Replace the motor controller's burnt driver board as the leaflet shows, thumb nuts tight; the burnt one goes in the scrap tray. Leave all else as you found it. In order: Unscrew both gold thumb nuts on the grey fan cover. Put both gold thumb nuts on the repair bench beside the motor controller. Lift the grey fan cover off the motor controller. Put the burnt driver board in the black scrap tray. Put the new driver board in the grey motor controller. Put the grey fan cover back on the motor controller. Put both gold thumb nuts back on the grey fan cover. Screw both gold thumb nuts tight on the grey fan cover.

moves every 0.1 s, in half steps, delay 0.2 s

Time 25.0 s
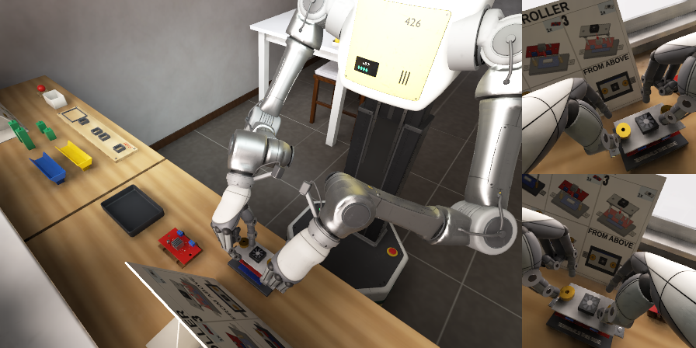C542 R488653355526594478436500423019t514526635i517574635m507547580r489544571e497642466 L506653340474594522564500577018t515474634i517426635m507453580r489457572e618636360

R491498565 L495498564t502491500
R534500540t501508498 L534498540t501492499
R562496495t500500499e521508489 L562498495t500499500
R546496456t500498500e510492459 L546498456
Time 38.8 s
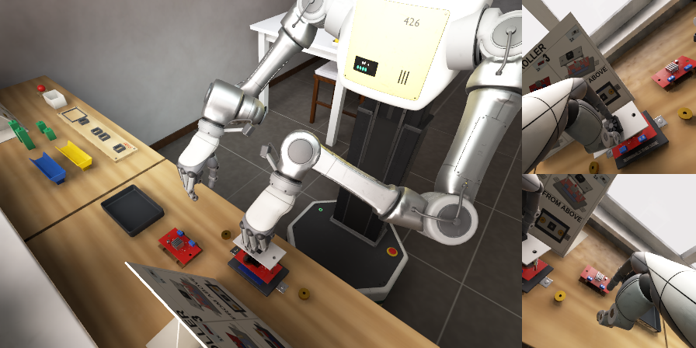C542 R461640389500600500436500424025t514522634i516579636m507547580r489543571e477634485 L497643352500600500564500577013t515471634i516430636m507452571r489456563e595627359

R574506426e526500427 L595498437t501480494r500498499
R574506424e530498424 L595498439t501480494m500499499
R574506426 L593498439t501480494
R574506426 L589498441t501480494
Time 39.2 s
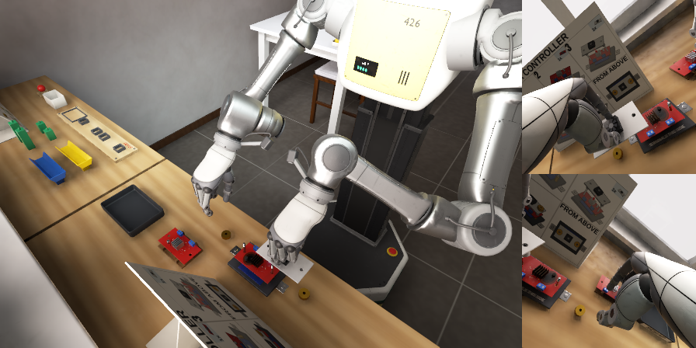C542 R473642376500600500436500424025t514522634i516579636m507547580r489543571e482635472 L513640341500600500564500577013t515471634i516430636m507452568r489454561e609627352

R574506426 L587498441t501480494
R565522435e533492444 L574498452t501480494
R553548447e510488467 L554498465t501480494
R534566468e502496492 L529498482t501480494
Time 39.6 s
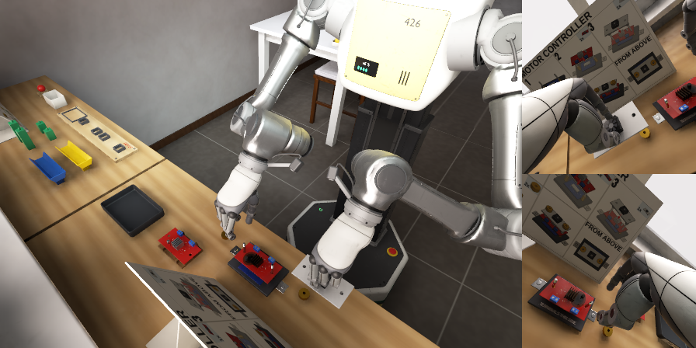C542 R488644360500600500435500424025t514522634i516579636m507547580r489543571e490634457 L531640329500600500564500577014t515471634i516430636m507451567r489453561e628627349

R513566487e502506508 Lt501480494
R502552502 L500496502t501480494
R498534506 Lt501480494
R498518504 Lt501480494
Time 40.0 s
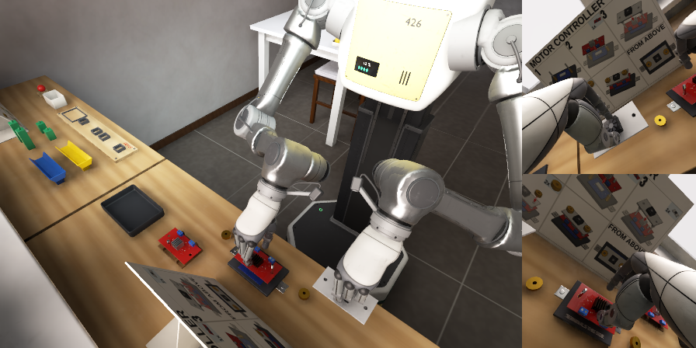C542 R496655352500600500436500424025t514522634i516579636m507547580r489543571e492633453 L539640324500600500564500577014t515471634i516430636m507451567r489453561e636626348

Lt501480494
Lt501480494
Lt501480494
Lt501480494
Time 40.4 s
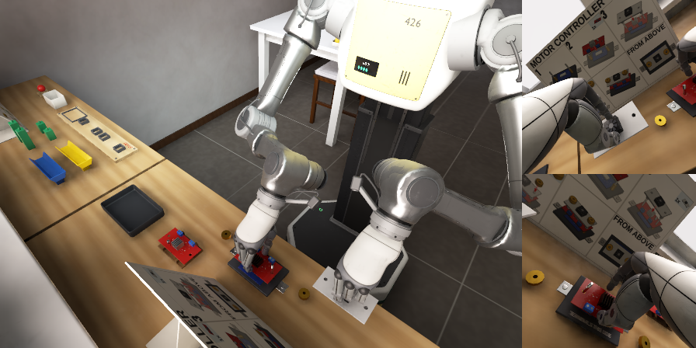C542 R496660352500600500436500424025t514522634i516579636m507547580r489543571e493635455 L539640324500600500564500577014t515471634i516430636m507451567r489453561e636626348

Lt501480494
Lt501480494
R498498504 L498498504t501480494
Lt501480494
L498498504t500480494
R500498504 Lt500480494
Lt500480494
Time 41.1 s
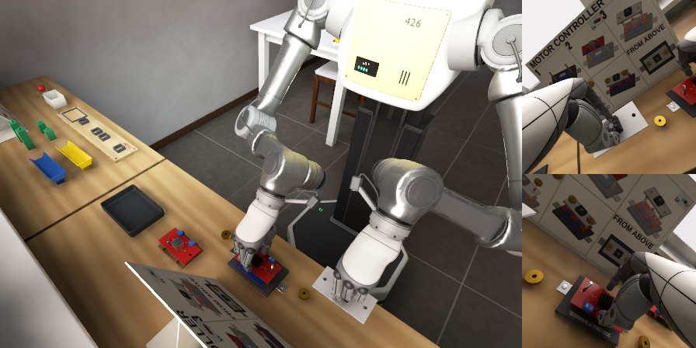C542 R496660352500600500436500424025t514522634i516579636m507547580r489543571e492635455 L539640324500600500564500577014t515471634i516430636m507451567r489453561e636626348

Rt500502500i500497500 Lt500480494
Rt501505500i500494500 Lt500480494
Rt501508500i500491500 Lt500480494
Rt502510500i500489500 Lt500480494
Rt502511500i501489500 Lt500480494
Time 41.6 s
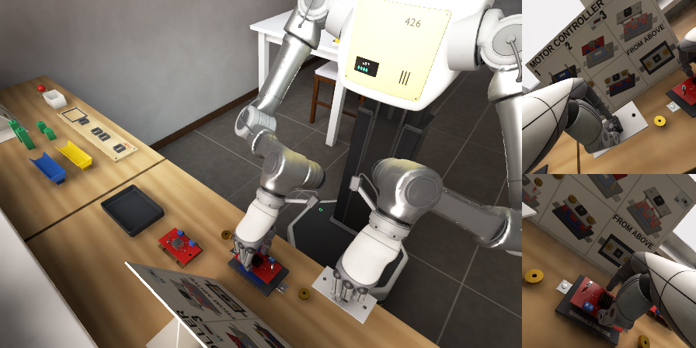C542 R496660352500600500436500424021t514524634i517577636m507547580r489543571e492635455 L539640324500600500564500577014t515471634i516430636m507451567r489453561e636626348

Rt501510500i500494500 Lt500480494
Rt500502499i500495498 Lt500480494
Rt501509496i502487495m500500498r500501498 Lt500480494
Rt501516493i503480492m500500496r500500497 Lt500480494
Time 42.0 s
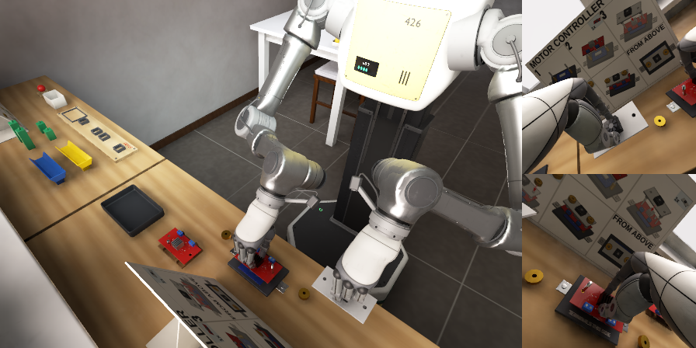C542 R496660352500600500436500424008t516533635i517568637m506547580r489543571e492635455 L539640324500600500564500577014t515471634i516430636m507451567r489453561e636626348

Rt502520493i504480493r500500497 Lt500480494
R502494504t501520494i503481493m500500497r500500497 Lt500480494
R502484504t501519494m500500497r500500497 Lt500480494
R500470502t502518494i503480493m500500497r500500497 Lt500480494
